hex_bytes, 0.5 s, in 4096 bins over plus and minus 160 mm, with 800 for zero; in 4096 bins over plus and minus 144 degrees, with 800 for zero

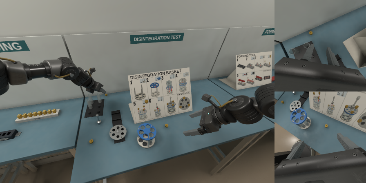R 248 439 337, -52 79 33, 54 0 84, 110. L -243 450 615, 25 82 52, 90 0 -43, 42. Base. Camera 585, 0 59 80, 100 0 0

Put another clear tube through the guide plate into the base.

8008008008008008000008775E683E8008008009E5800800800
